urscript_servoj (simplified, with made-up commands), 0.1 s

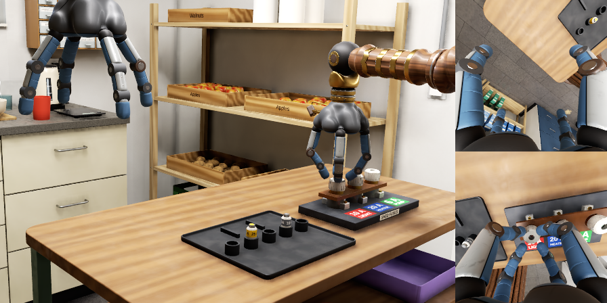R joints 16 16 -8 77 2 -92 134, 649 -338 960, 0 -1 -100, -78 -62 1, 38, tips 0 -29 178, 30 -2 178, 3 29 178, -28 1 178. L joints 55 50 -80 94 50 -100 122, 684 306 1169, 0 0 -100, 0 -100 0, 195, tips 0 110 179, 110 0 179, 0 -110 179, -110 0 179. Torso joints 715. Base. Camera -168 723 1283, 74 -64 -21, -64 -76 3
right: servoj([0.2770, 0.2709, -0.1434, 1.3370, 0.0332, -1.6037, 2.3335])
right: rq_move(205)
right: set_thumb([0.000, -0.029, 0.178])
right: set_index([0.030, -0.002, 0.178])
right: set_middle([0.003, 0.029, 0.178])
right: set_ring([-0.028, 0.001, 0.178])
left: servoj([0.9523, 0.8681, -1.4024, 1.6438, 0.8686, -1.7439, 2.1371])
left: rq_move(0)
left: set_thumb([0.000, 0.110, 0.179])
left: set_index([0.110, 0.000, 0.179])
left: set_middle([0.000, -0.110, 0.179])
left: set_ring([-0.110, 0.000, 0.179])
set_torso([0.715])
set_base([0.000, 0.000, 0.0000])

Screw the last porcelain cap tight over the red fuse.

right: servoj([0.2759, 0.2609, -0.1343, 1.4611, 0.0299, -1.7207, 2.3318])
right: rq_move(192)
right: set_thumb([0.000, -0.034, 0.179])
right: set_index([0.035, -0.001, 0.179])
right: set_middle([0.001, 0.034, 0.179])
right: set_ring([-0.035, 0.001, 0.179])
left: servoj([0.9532, 0.8679, -1.4027, 1.6454, 0.8683, -1.7444, 2.1375])
set_base([0.000, 0.000, 0.0001])
